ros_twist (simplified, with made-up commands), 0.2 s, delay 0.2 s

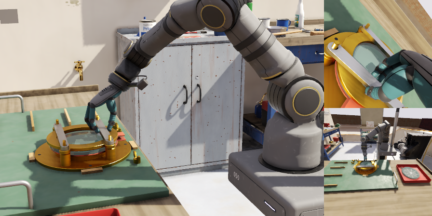R 454 -285 77, 1 2 -100, 100 0 1, 19, tips 12 22 104, 18 54 105, 3 54 105. Base. Camera 645 873 476, -28 -92 -29, -95 30 -1

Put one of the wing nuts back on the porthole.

twist: {linear: {x: 0.000, y: 0.000, z: 0.000}, angular: {x: 0.00, y: 0.00, z: 0.00}}
gripper: {position: 0.032}
thumb: {thumb_x: 0.000, thumb_y: -0.007, thumb_z: 0.000}
index: {index_x: 0.000, index_y: 0.008, index_z: 0.000}
middle: {middle_x: 0.000, middle_y: 0.000, middle_z: 0.000}
cmd_vel: {linear: {x: 0.000, y: 0.000}, angular: {z: 0.00}}
